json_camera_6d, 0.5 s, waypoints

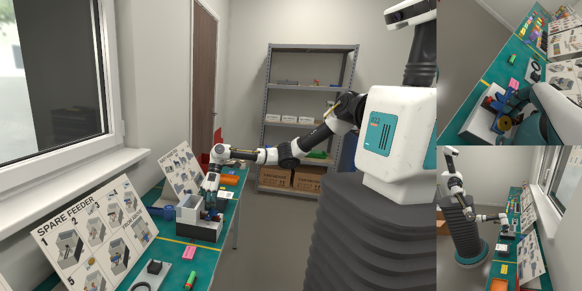R -24 261 1079, -4 96 29, -27 27 -93, 34, tips 15 22 124, 24 72 126, 7 71 125, -10 40 62, -21 40 57. Base. Camera 1424, 4 -96 -27
{"arm": {"position": [-0.024, 0.261, 1.079], "rotation": [0.962, 0.117, -0.245, -0.268, 0.268, -0.925], "gripper": 0.034, "thumb": [0.015, 0.022, 0.124], "index": [0.024, 0.072, 0.126], "middle": [0.007, 0.071, 0.125], "ring": [-0.010, 0.040, 0.062], "little": [-0.021, 0.040, 0.057]}, "base": [0.000, 0.000, 0.000]}

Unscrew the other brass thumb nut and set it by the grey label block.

{"arm": {"position": [-0.022, 0.255, 1.076], "rotation": [0.427, 0.267, -0.864, -0.903, 0.080, -0.422], "gripper": 0.034, "thumb": [0.014, 0.023, 0.124], "index": [0.024, 0.072, 0.125], "middle": [0.007, 0.072, 0.125], "ring": [-0.010, 0.040, 0.065], "little": [-0.021, 0.039, 0.060]}, "base": [0.000, 0.000, 0.000]}
